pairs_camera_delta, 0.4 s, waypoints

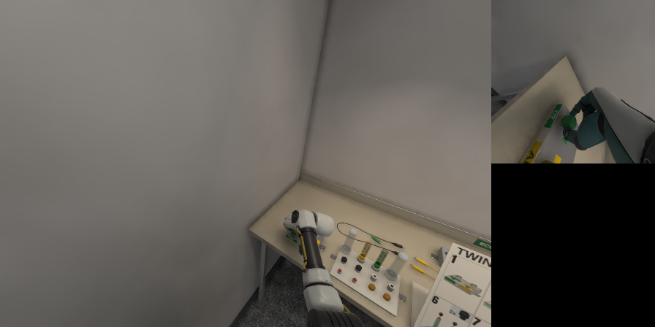R 221 304 816, 29 59 75, -79 -29 53, 12, tips 16 29 124, 16 66 125, 6 45 62, -10 43 56, -22 42 51. Base. Camera 719, 0 -87 -49

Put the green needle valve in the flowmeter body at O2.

position x=+0 y=+1 z=+0 rotation rx=-0.1 ry=+0.0 rz=+0.0 grip=+6 thumb thumb_x=+0 thumb_y=-5 thumb_z=+0 index index_x=+0 index_y=+4 index_z=+0 middle middle_x=+0 middle_y=+0 middle_z=+0 ring ring_x=+0 ring_y=+0 ring_z=+0 little little_x=+0 little_y=+0 little_z=+0 | base forward=+0 left=+0 turn_left=+0.0
